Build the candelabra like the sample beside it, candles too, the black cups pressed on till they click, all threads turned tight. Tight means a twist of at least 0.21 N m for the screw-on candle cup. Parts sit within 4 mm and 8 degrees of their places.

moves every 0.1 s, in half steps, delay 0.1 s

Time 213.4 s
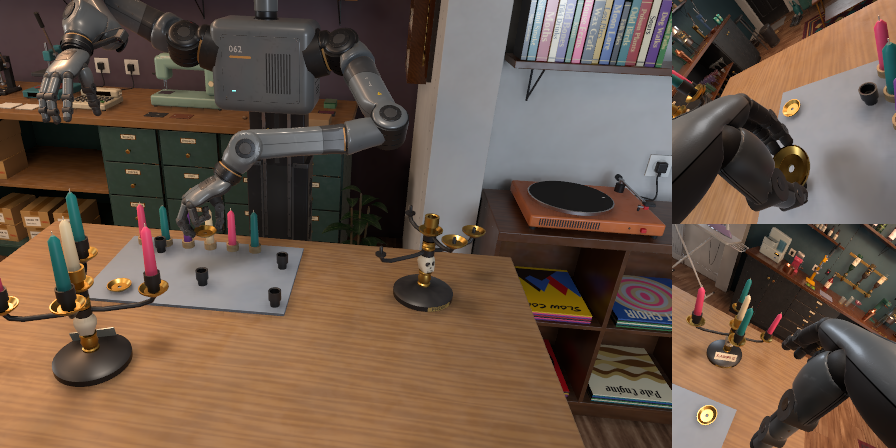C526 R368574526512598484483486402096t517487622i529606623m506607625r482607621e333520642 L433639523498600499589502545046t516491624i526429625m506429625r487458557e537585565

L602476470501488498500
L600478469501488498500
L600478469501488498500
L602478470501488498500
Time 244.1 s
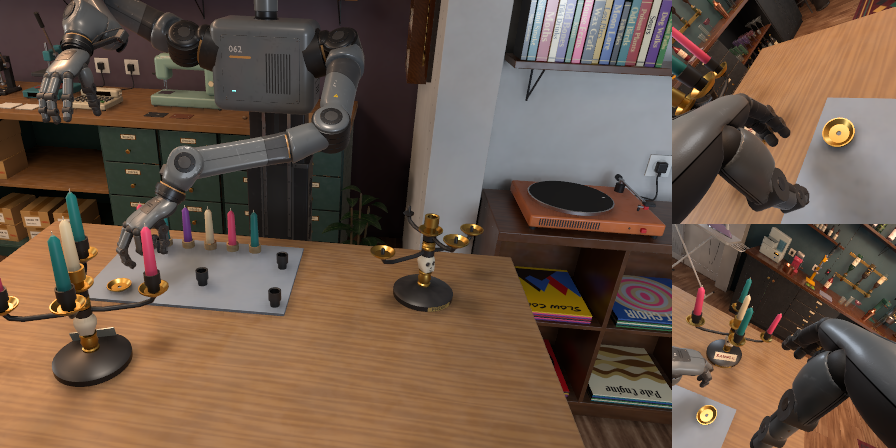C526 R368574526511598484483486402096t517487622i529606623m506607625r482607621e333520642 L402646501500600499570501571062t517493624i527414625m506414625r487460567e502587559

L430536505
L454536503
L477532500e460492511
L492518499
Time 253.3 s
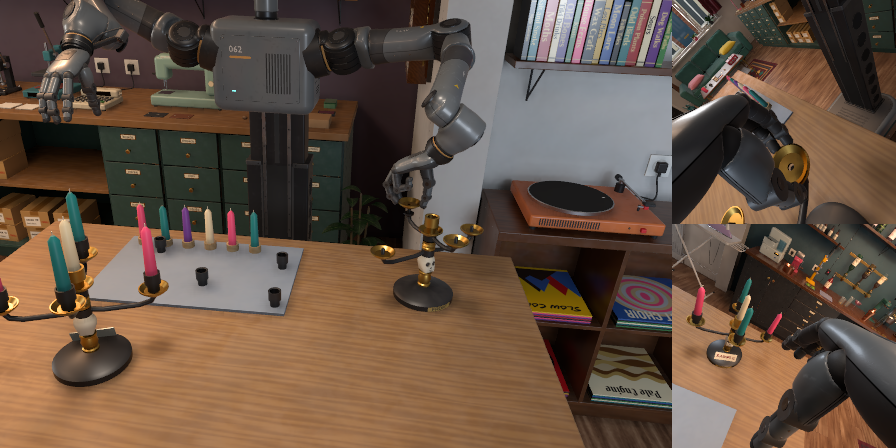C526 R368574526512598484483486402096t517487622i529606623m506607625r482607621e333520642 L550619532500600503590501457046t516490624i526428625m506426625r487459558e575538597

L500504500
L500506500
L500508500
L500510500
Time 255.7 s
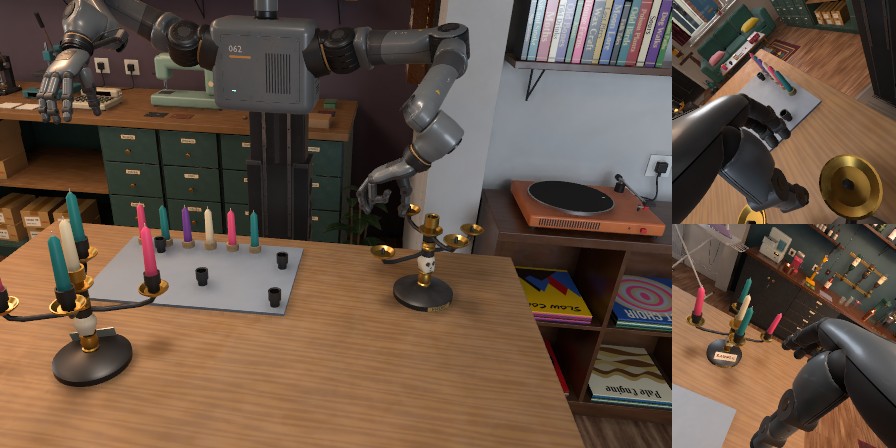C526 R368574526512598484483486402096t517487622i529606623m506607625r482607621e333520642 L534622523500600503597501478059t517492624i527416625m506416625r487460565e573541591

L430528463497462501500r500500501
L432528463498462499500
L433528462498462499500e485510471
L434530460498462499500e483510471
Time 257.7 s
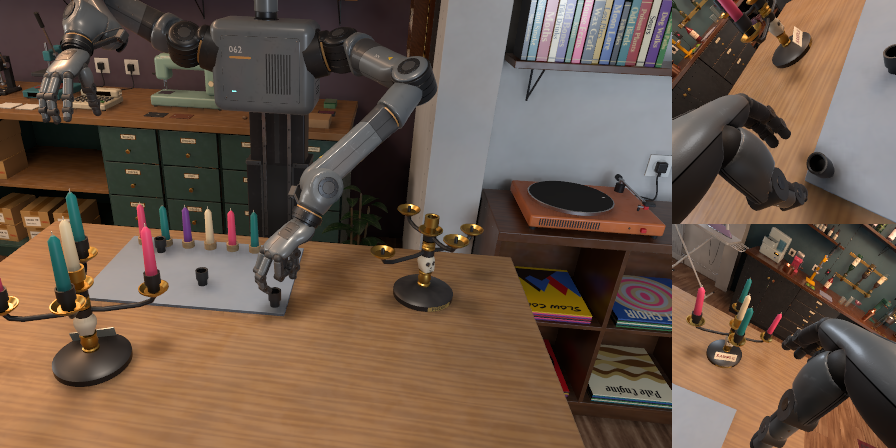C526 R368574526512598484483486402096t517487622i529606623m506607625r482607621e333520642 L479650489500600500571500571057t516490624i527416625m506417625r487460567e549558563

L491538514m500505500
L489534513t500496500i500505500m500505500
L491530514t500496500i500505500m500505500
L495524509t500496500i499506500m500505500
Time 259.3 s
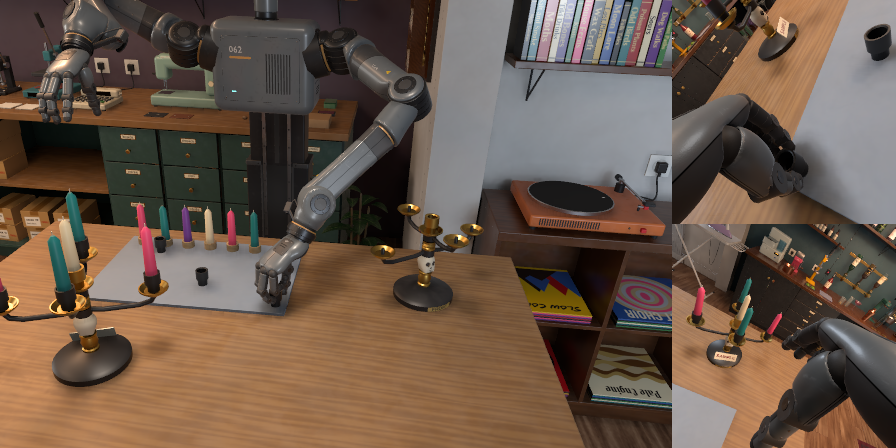C526 R368574526512598484483486402096t517487622i529606623m506607625r482607621e333520642 L476662493500600500571500570022t517477624i525438626m506440625r487460566e548567564

L499498502r500500497
L499492502r500500497
L500478500t502482496i499511496m500507497r500500497
L504460499500498500500r500500497
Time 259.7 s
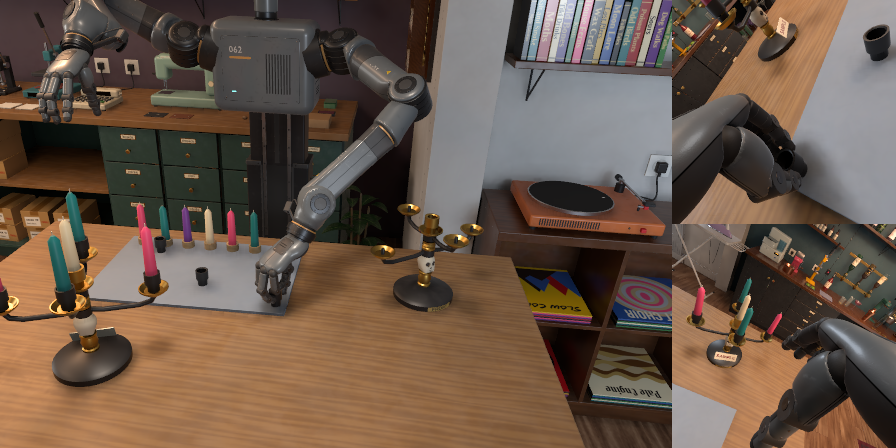C526 R368574526512598484483486402096t517487622i529606623m506607625r482607621e333521642 L476662494500600500571500570020t516476624i525438626m506440625r487460562e548567564

L516442502500492500500
L531430502500484500500r500499497
L552426503500474500500
L570430506500468500500
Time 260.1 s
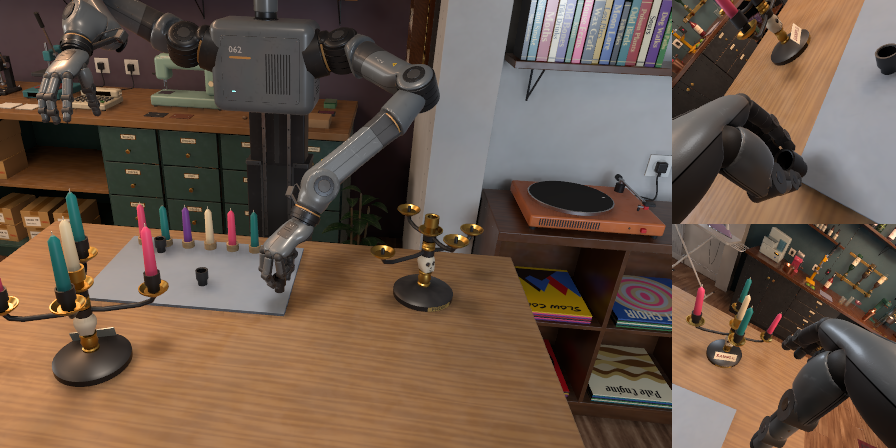C526 R368574526512598484483486402096t517487622i529606623m506607625r482607621e333520642 L479650494500600500566500575020t516476624i525438625m506440625r487460559e554561566

L583440506500464500500r500499499
L585448505500464500500e542462542
L583454506502464501500
L583458504502464501500
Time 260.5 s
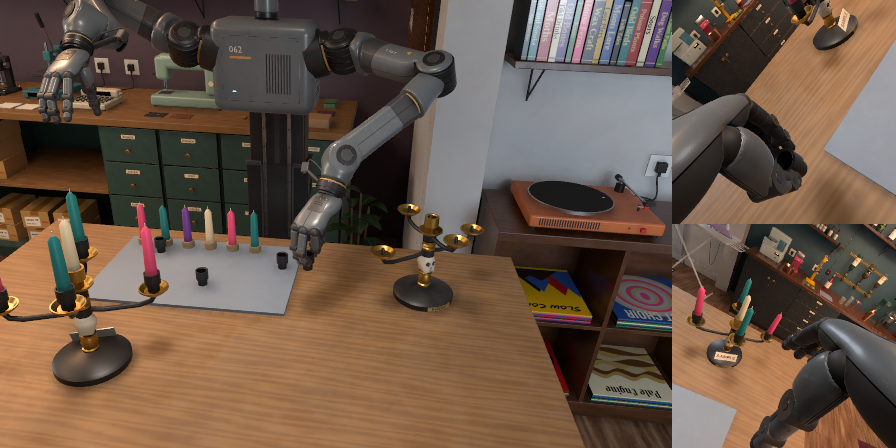C526 R368573526512598484483486402096t517487622i529606623m506607625r482607621e333520642 L498635495500600499542501591020t516476624i525438625m506440625r487458557e567551579

L585464505501464498500
L589464506501464498500
L591464507500464500500
L591468507500464500500
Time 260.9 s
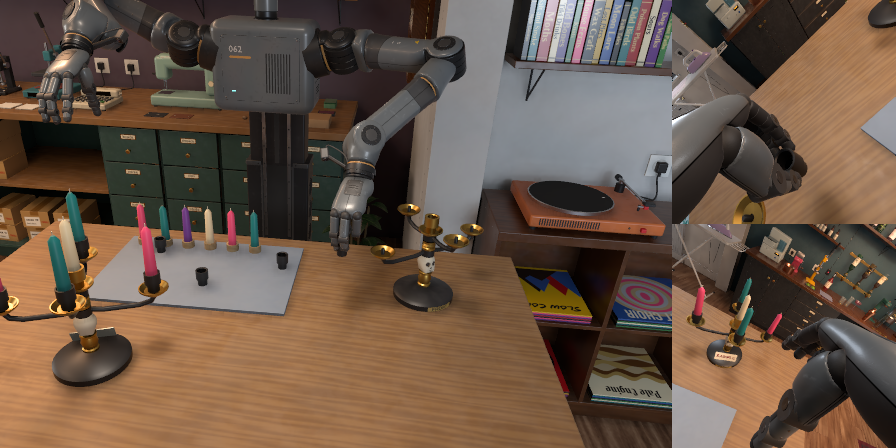C526 R368574526512598484483486402096t517487622i529606623m506607625r482607621e333520642 L515628496500600500519500598020t516476624i525438625m506440625r487458557e572547587

L585472505500470500500
L573480504502476501500
L554488502503484499500
L538496501501490498500
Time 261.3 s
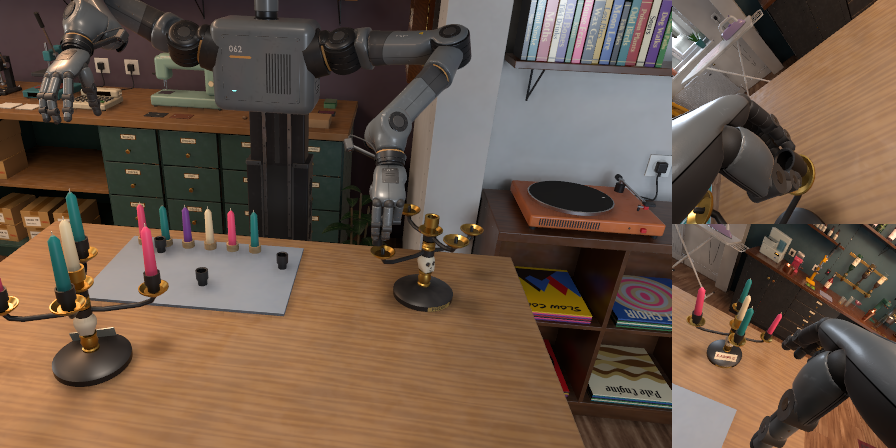C526 R368574526512598484483486402096t517487622i529606623m506607625r482607621e333520642 L533622498499600500496500600020t516476624i525438625m506440625r487458557e575541595

L521500501
hold
hold
hold
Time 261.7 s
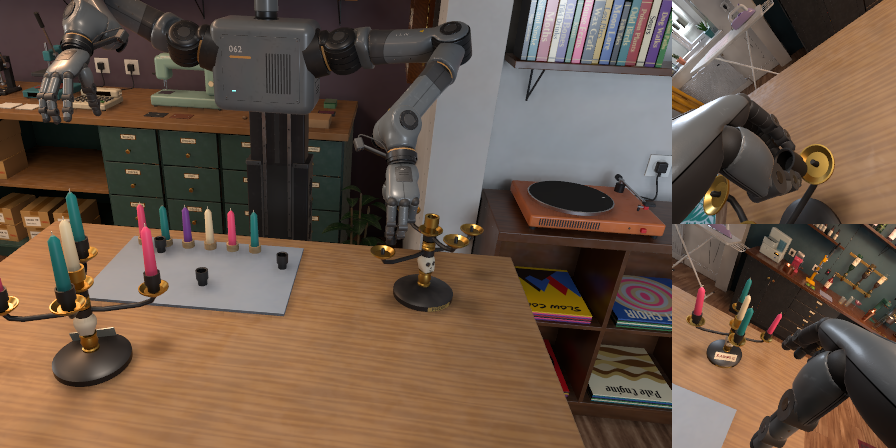C526 R368574526512598484483486402096t517487622i529606623m506607625r482607621e333520642 L538622498500600500492500600020t516476624i525438625m506440625r487458557e576540597

hold
hold
L498498499
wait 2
L499500502
hold
L498500499t504478494i499513496m500508496r500499500
L489504496499500502500t505466487i498519493m500514493
L479508493t506460483i498522491m500517491
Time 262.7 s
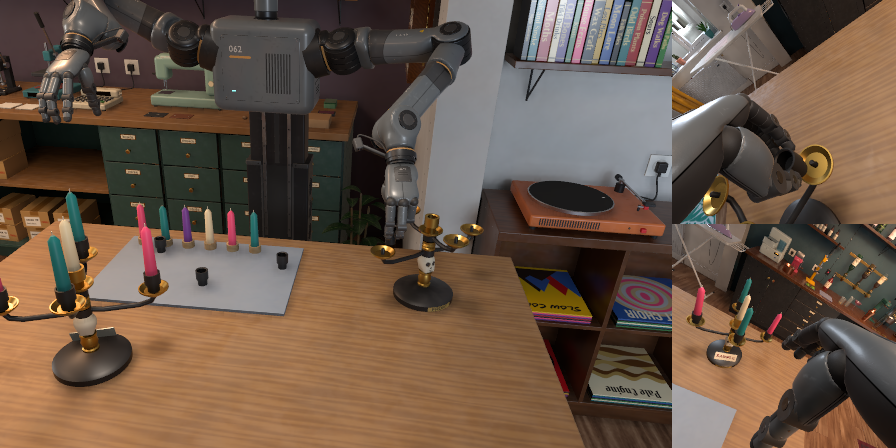C526 R368574526512598484483486402096t517487622i529606623m506607625r482607621e333520642 L538622498500600500492500600020t516476624i525438625m506440624r487458557e576540597

L483514494499500502500t506459482i498524490m500518491
L491518495
L496522499
L499522502
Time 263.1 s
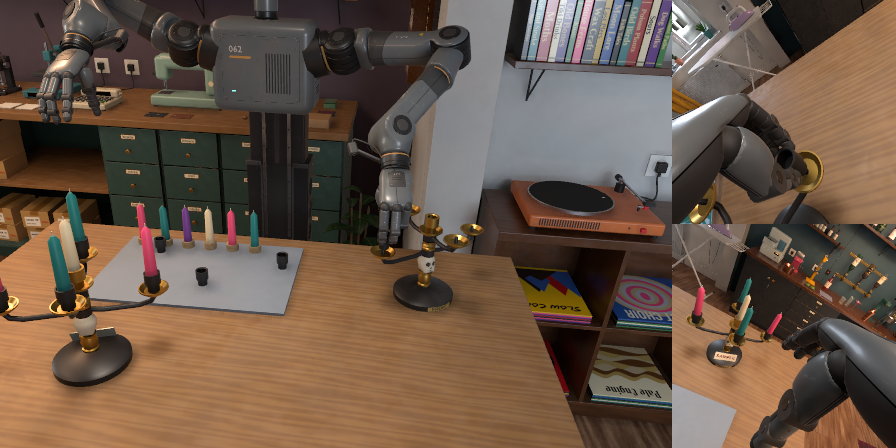C526 R368574526512598484483486402096t517487622i529606623m506607625r482607621e333520642 L534625496499600500492500600019t517474624i525438625m506440624r486457557e575543594

L499520504e496502492
L498516506
L497514508
L497518508
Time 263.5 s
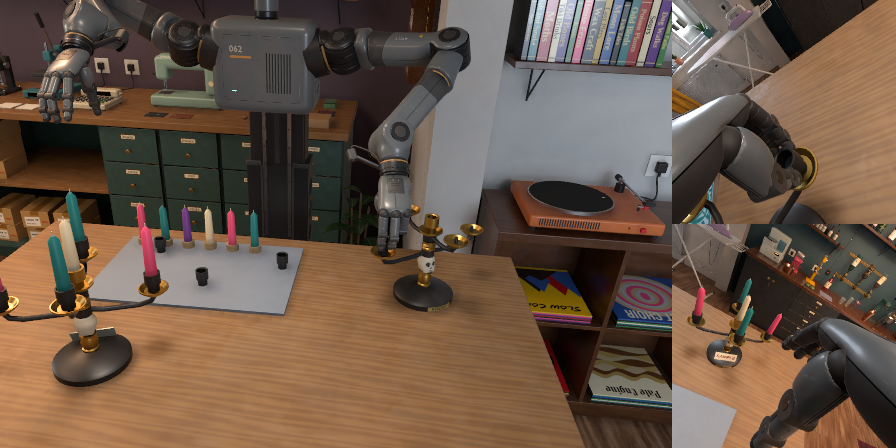C526 R368573526512598484483486402096t517487622i529606623m506607625r482607621e333520642 L534628497499600499492501600019t517474623i525438625m506440624r486457557e575543594

L498520506
L498524506
L498528506
L498530506
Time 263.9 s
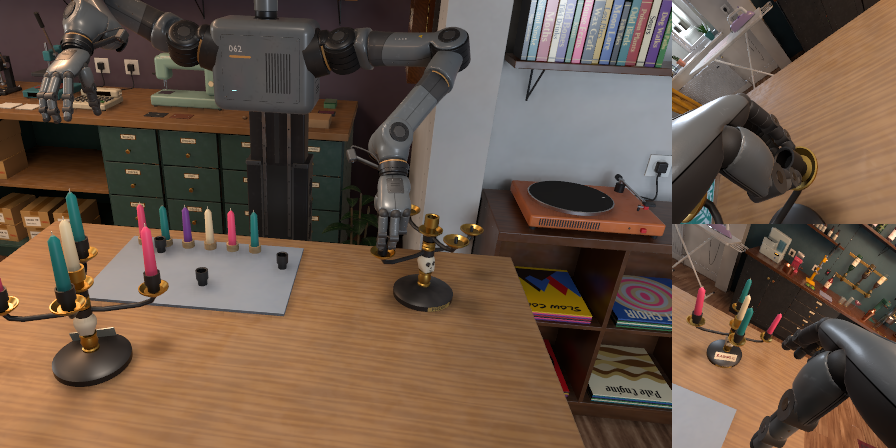C526 R368573526512598484483486402096t517487622i529606623m506607625r482607621e333520642 L534628497499600498492502600018t517474623i525438625m506440624r486457557e575544593

L498534506
L500536506
hold
hold
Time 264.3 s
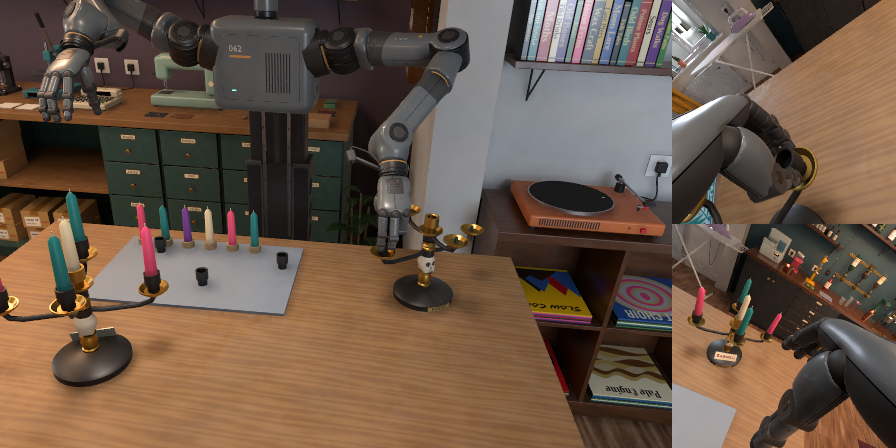C526 R368573527512598484483486403096t517487622i529606623m506607625r482607621e333520642 L534628497499600497492503600018t516474623i525438625m506440624r486457557e575544593

L498522506
L499510504
L498500499
L498494499
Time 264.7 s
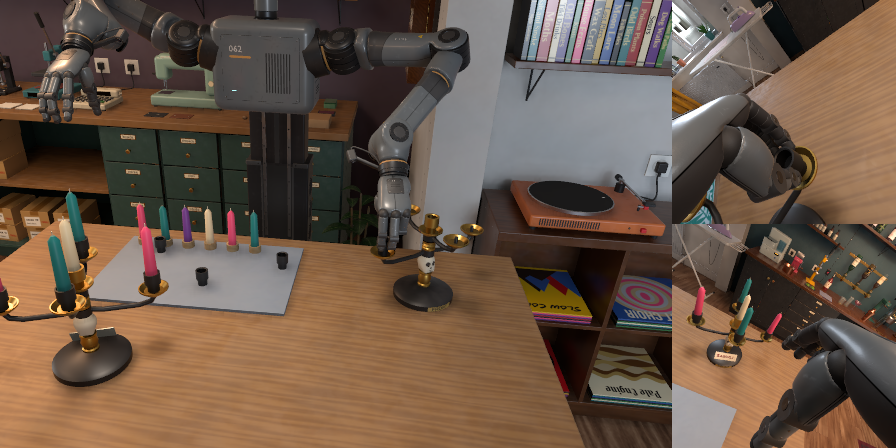C526 R368574526512598484483486402096t517487622i529606623m506607625r482607621e333520642 L534628497499600499492501600019t516474623i525438625m506440624r486457557e575544594

L498492499
hold
hold
L497500503
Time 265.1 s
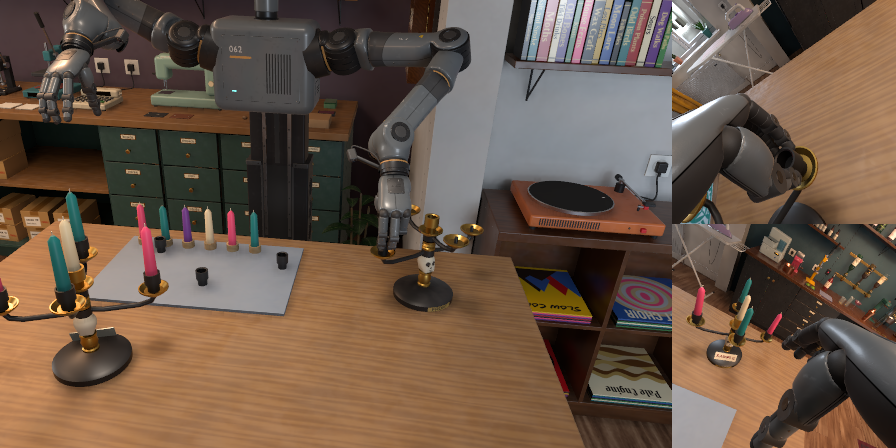C526 R368574526511598484483486402096t517487622i529606623m506607625r482607621e333520642 L534628497499600500492500600019t516474624i525438625m506440624r486457557e575543594

L494504504
L493508508
L492508510
L492508512
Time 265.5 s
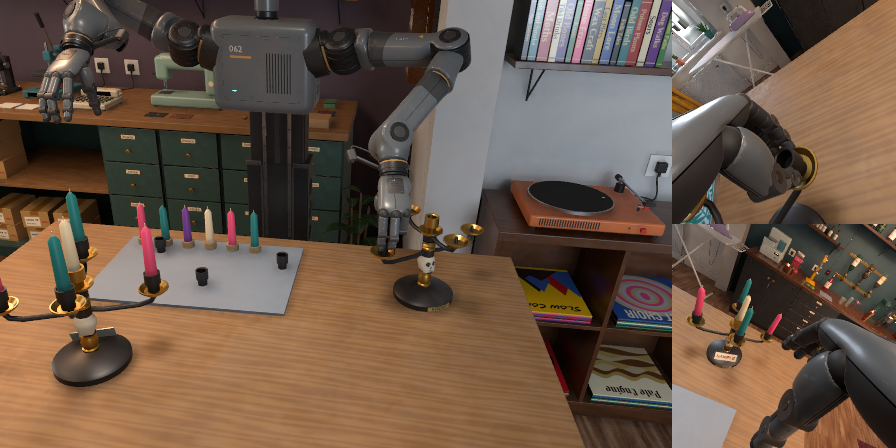C526 R369573526511598484483486402096t517487622i529606623m506607625r482607621e333520642 L534628497499600498492501600019t516474623i525438625m506440624r486457557e575544594

L491508514
L488508515t505461483m500519490r500500499
L488510515
hold
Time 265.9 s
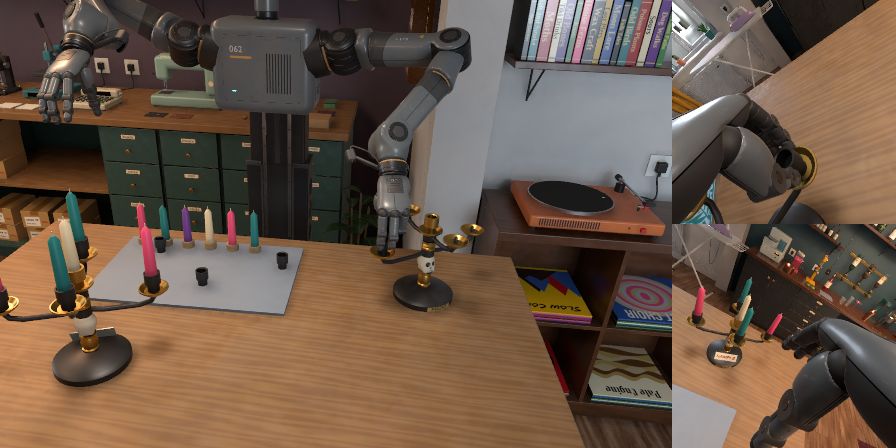C526 R369574525511598484483486402096t517487622i529606623m506607625r482607621e333520642 L534628497499600498492502600019t516473623i525437626m506439624r486457556e575544594

hold
L493508513
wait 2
L495506507
L499504504
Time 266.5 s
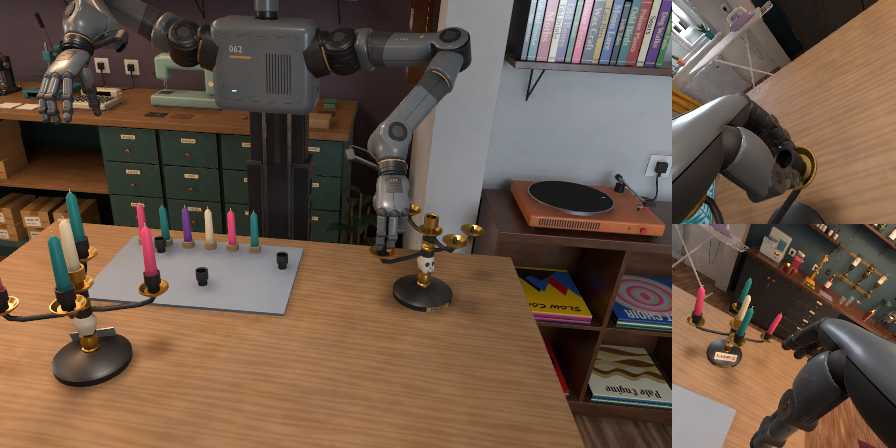C526 R369574525511598484483486402096t517487622i529606623m506607625r482607621e333520642 L534628498499600498492502600019t516473623i525437626m506439624r486457556e575543594

L500500500
L501498498
hold
hold
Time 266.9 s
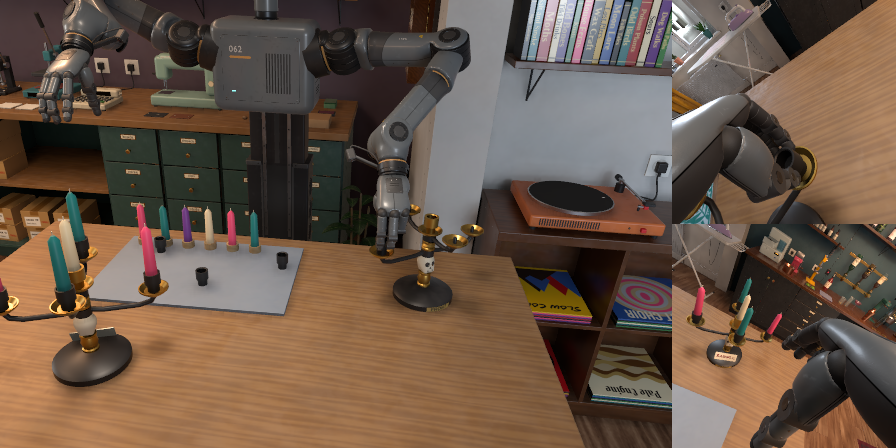C526 R368574526512598484483486402096t517487622i529606623m506607625r482607621e333520642 L534628497499600499492501600019t516474623i525438625m506440624r486457556e575544594

L500500500t505469489i498518494m500515493
Lt502489498i499506498m500505498
Lt500501500i500499500m500499500
L500496500i500499500
L497482503t500501499i500498500m500498500
L491468507500502500500t500501500i500498500m500498500
L467468520500512500500t500504499i501494499m500494499r500501502
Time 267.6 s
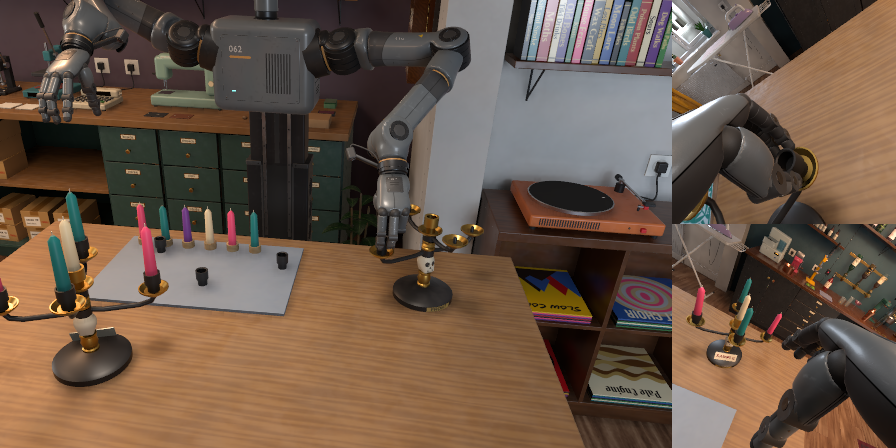C526 R368574526512598484483486402096t517487622i529606623m506607625r482607621e333520642 L534627497499600500492500600024t516477624i525435626m506437625r486457556e575543594

L446476534500522500500t500507500i501490499m500489499r500501505
L432488542500530500500t501511500i501486499m500484498r500501505
L430494543500536500500t501507500m500488500r500501505
L432504542500538500500m500495500r500501505
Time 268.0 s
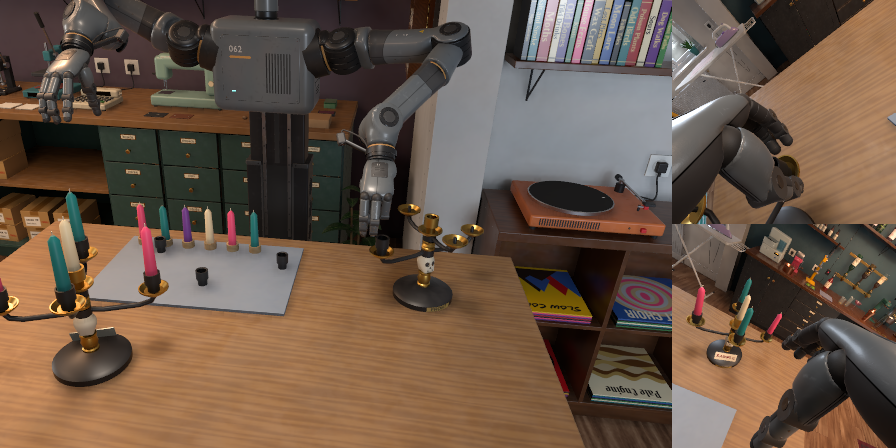C526 R368574526512598484483486402096t517487622i529606623m506607625r482607621e333520642 L523621503499600499506501600042t516484623i526425625m506424624r487458560e575540596

L436508537500536500500r500501505
L436512537502536501500
L438512538502536501500
L441514534500536500500t500499500e495502485
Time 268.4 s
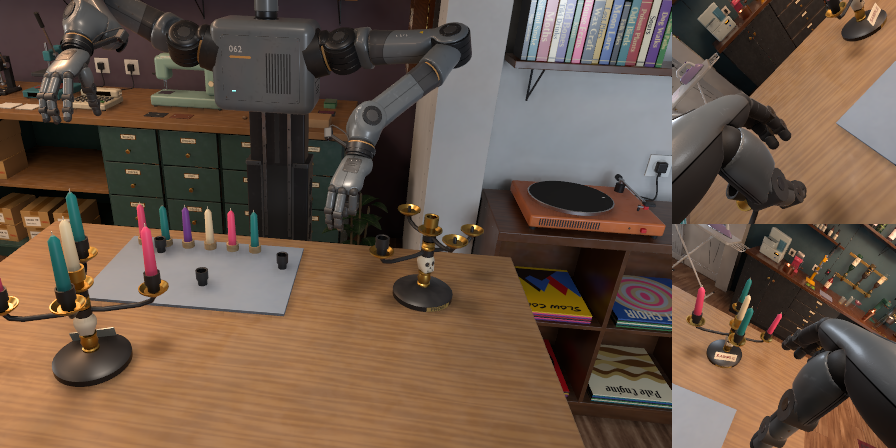C526 R368574526512598484483486402096t517487622i529606623m506607625r482607621e333520642 L509623512499600500534500594051t517487623i527419624m506419624r487460566e575541596

L441518534500536500500
L444520533500536500500
L444524533500536500500
L444530533500536500500
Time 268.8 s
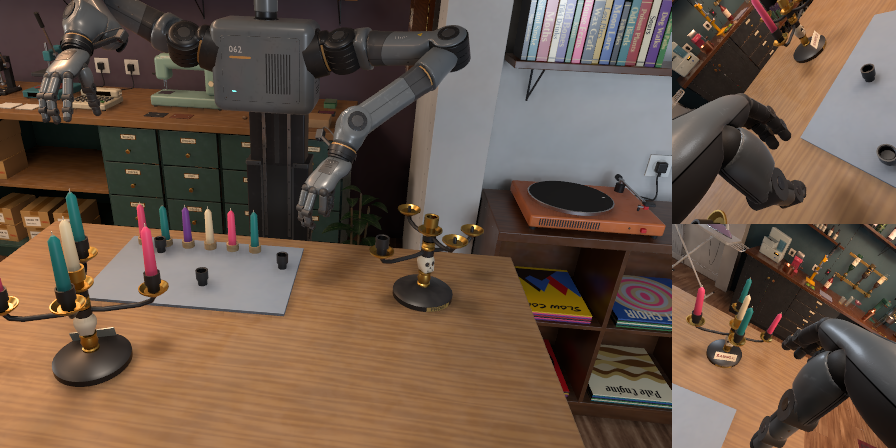C526 R368574526512598484483486402096t517487622i529606623m506607625r482607621e333520642 L496626519499600500558500582051t517487623i527419624m506419624r487460567e574543592

L446536532500536500500
L449544531500536500500
L452552528500536500500
L462562523500534500500
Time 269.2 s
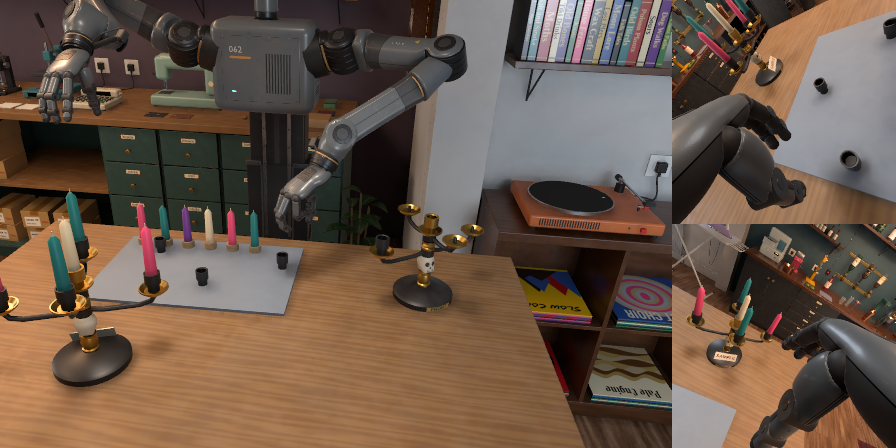C526 R368574526512598484483486402096t517487622i529606623m506607625r482607621e333520642 L484634526500600500578500563051t517487623i527419624m506419624r487460567e571548585

L471562515500530500500
L484554509499522502500
L494542504497514501500
L499524502500506500500
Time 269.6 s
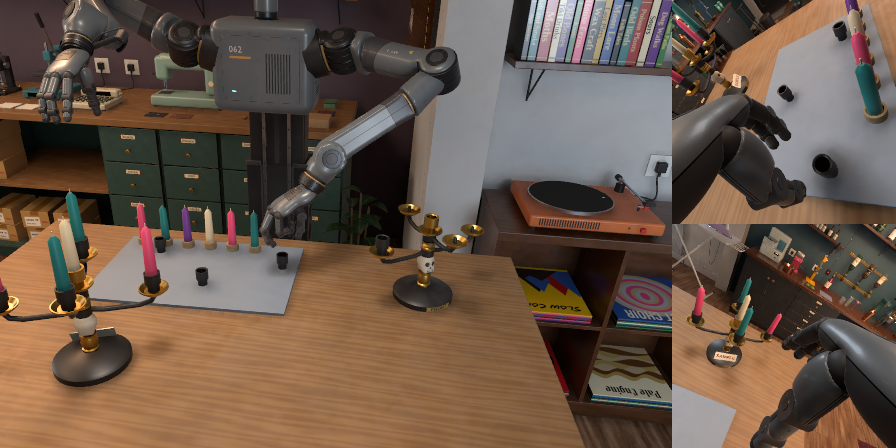C526 R368574526512598484483486402096t517487622i529606623m506607625r482607621e333520642 L478647529500600500590500544051t517487623i527419624m506419624r487460567e566554578

hold
L500500500500500500500
hold
L500502500t500497500i500503500m500502500
L497514508t500495500i500505500m500505500
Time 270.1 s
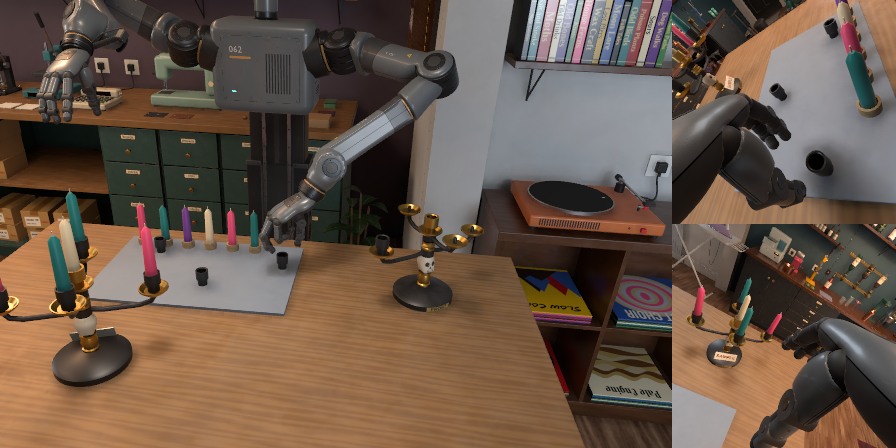C526 R368574526512598484483486402096t517487622i529606623m506607625r482607621e333520642 L478650530500600500591500542051t517487623i527419624m506419624r487460567e565556577

L495530515
L494536517t500496500i500505500m500504500
L495534515t500497500i500504500m500504500
L495530513t500497500i500504500m500504500
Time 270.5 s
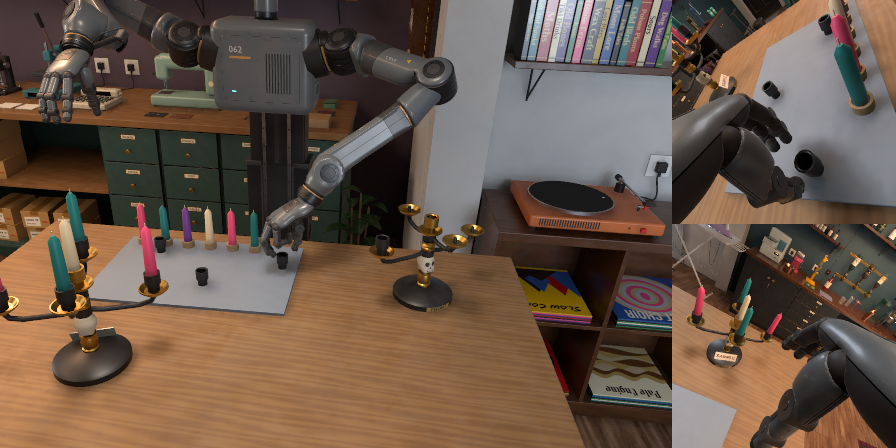C526 R368574526512598484483486402096t517487622i529606623m506607625r482607621e333520642 L477655532500600500591500542041t517482623i526425624m506424624r487460567e565560578

L494524511t500497500i500504500m500504500
L497518508t500497500i500504500m500504500
L499514504t500497500i500504500m500504500
L499508502t500497500i500504500m500504500
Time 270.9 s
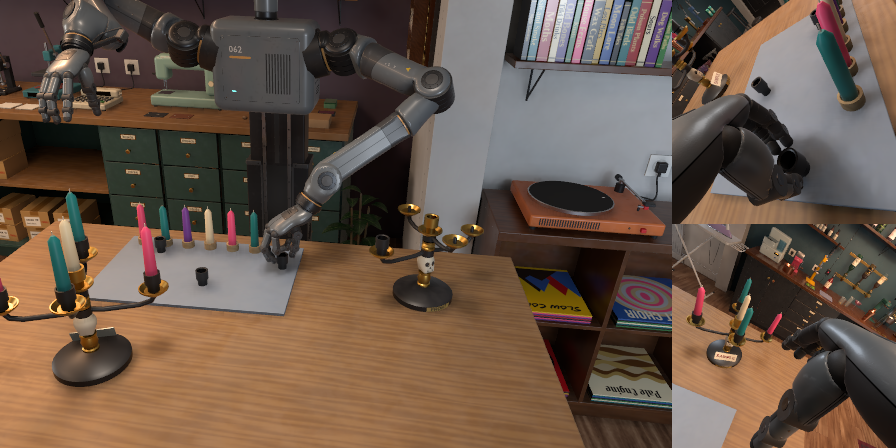C526 R368574526512598484483486402096t517487622i529606623m506607625r482607621e333520642 L476661534500600500591500542031t517478623i526431624m506430624r487460567e565566579

Lt500497500i500504500m500504500
Lt500496500i500504500m500504500
Li500504500m500504500
Lt500501500i500499500m500504500
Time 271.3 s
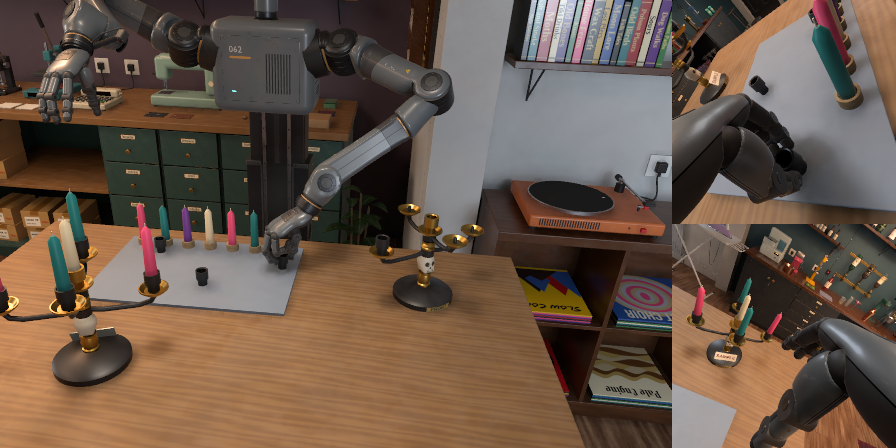C526 R368574526512598484483486402096t517487622i529606623m506607625r482607621e333520642 L476662535500600500591500542025t517476623i525434625m506434624r487460567e565567579

Li500499500m500504500
Lt501494499i500504499m500501499
Lt501487498i499507499m500502499r500500497
L500496500t500491498i500504499m500500499
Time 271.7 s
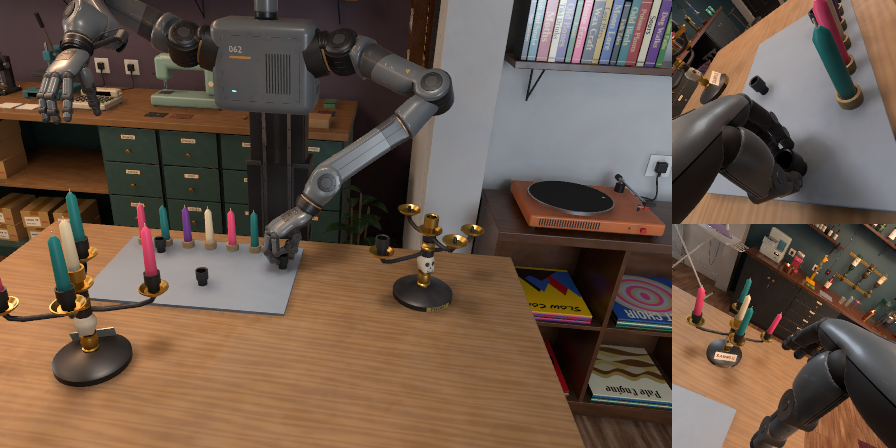C526 R368574526512598484483486402096t517487622i529606623m506607625r482607621e333520642 L476662535500600500591500542023t517475623i525435625m506437624r487460566e565567579

L500492500t500491498i500505499m500502499r500500497
L501478496t501491498m500504498r500500497e501480496
L507464492t501490498i499507498m500505498r500500497e506460496
L522450480500502500500t501489498r500500497
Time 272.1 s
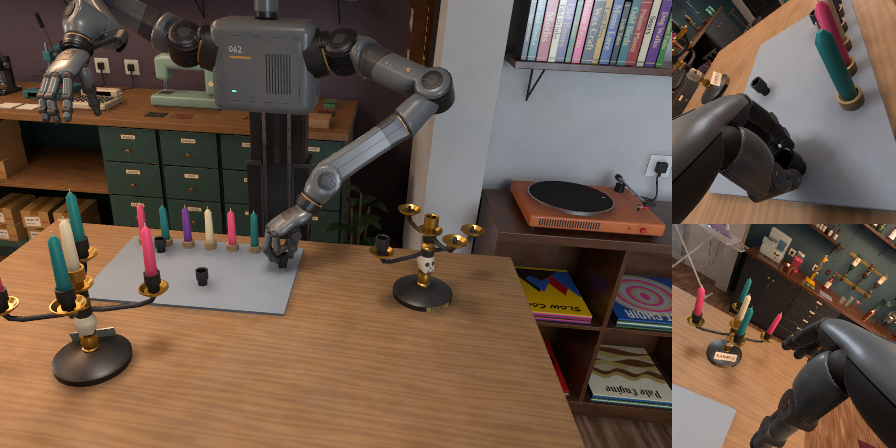C526 R368574526512598484483486402096t517487622i529606623m506607625r482607621e333520642 L476660534500600500591500542021t516474623i525435625m506436624r487460563e565565579

L538442469500506500500t501487497i499508498m500505498r500500497
L550442467500510500500t502486496m500506498
L556446469501510498500t502485496i499508497r500499498
L561446471501510498500t502485496i499510497m500507498r500499498e504430514
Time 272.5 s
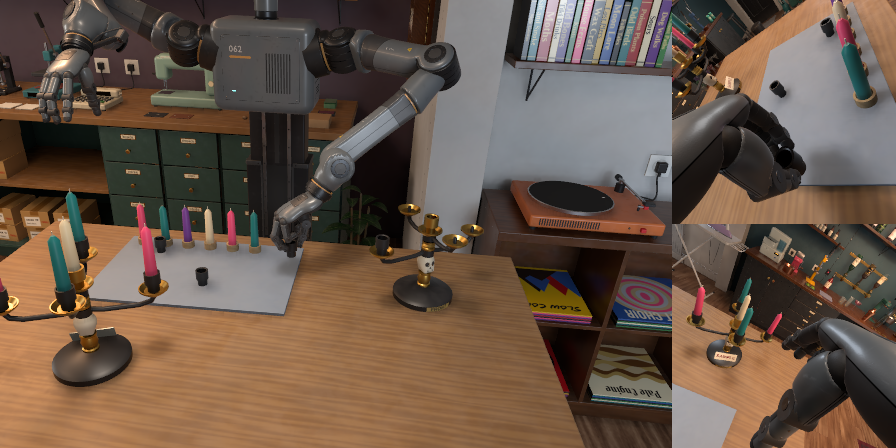C526 R368574526512598484483486402096t517487622i529606623m506607625r482607621e333520642 L483648528500600500592500538021t516473623i525435625m506437624r487460559e566548578

L571444474501512498500e517458531
L576444478502514501500
L582442478502514501500r500499499
L588442478502516501500
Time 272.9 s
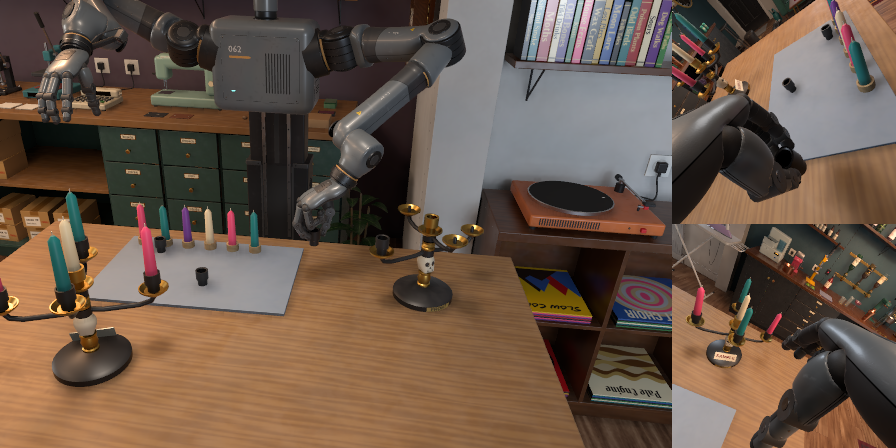C526 R368574526512598484483486402096t517487622i529606623m506607625r482607621e333520642 L498637522500600499595500531020t517473623i525435625m506437624r487459557e569538583

L593442478500516500500
L594446480500516500500
L595448483501516498500
L597452483503516499500
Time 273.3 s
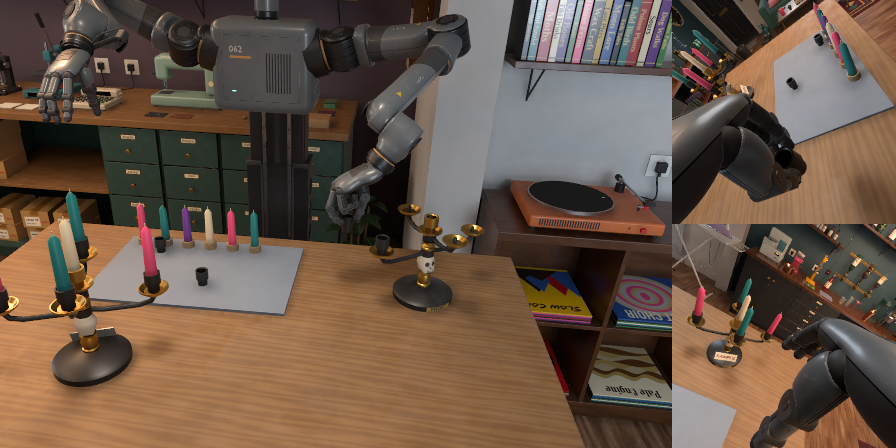C526 R368574526512598484483486402096t517487622i529606623m506607625r482607621e333520642 L517624518500600499598501520020t517473623i525435625m506437624r486458556e573535592

L599454484502516501500e500490506
L600456487500516500500
L600458488501516498500
L603464492501516498500
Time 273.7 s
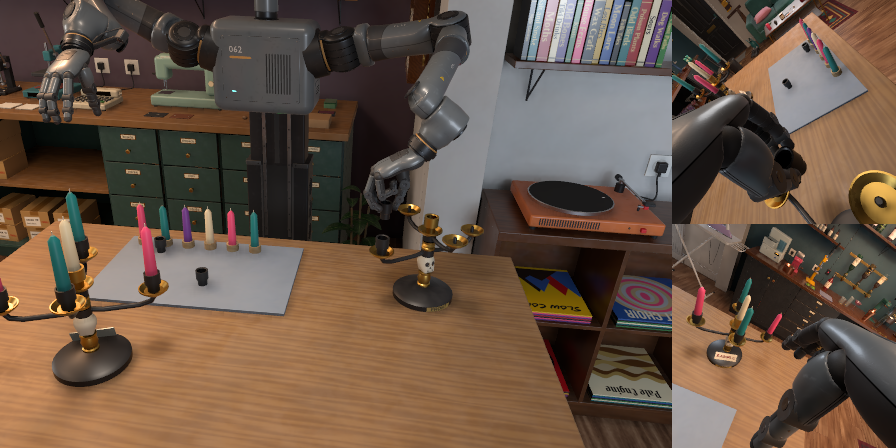C526 R368574526512598484483486402096t517487622i529606623m506607625r482607621e333520642 L538614515499600499600501508020t517473623i525435625m506437624r486458556e573533594

L604468494501516498500
L607474497501514498500
L606484501500514500500
L607498508500514500500e491516471
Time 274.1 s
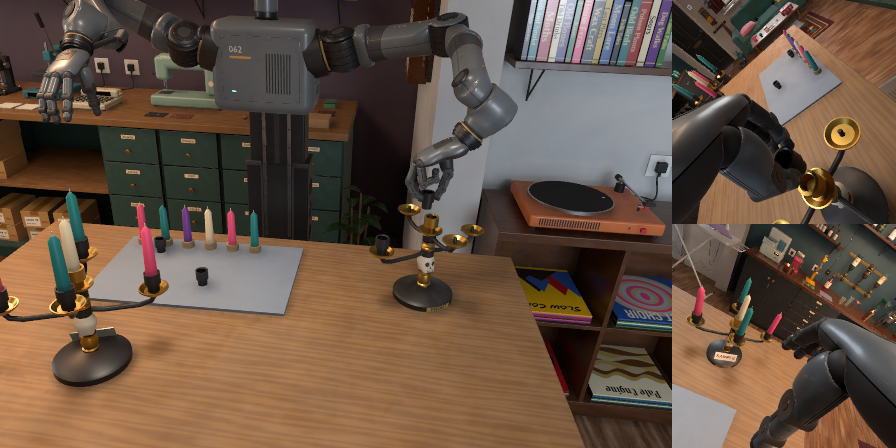C526 R368574526512598484483486402096t517487622i529606623m506607625r482607621e333520642 L564606514500600499600500496020t517473623i525435625m506437624r486458556e572536591

L600520516501514498500e488518468
L586540526501512498500
L563554533501510498500
L539558533501508498500
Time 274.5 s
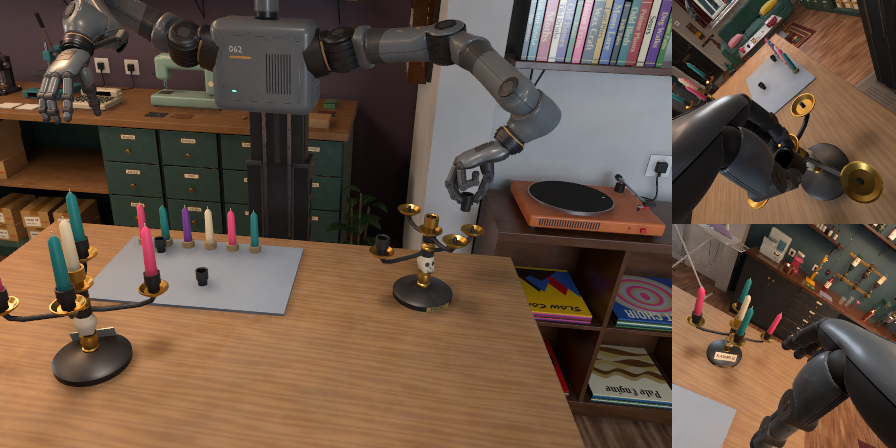C526 R368574526512598484483486402096t517487622i529606623m506607625r482607621e333520642 L582610518499600499599501487020t517473623i525435625m506437624r486458556e571539587

L520552526501506498500
L510538520
L503518510
hold
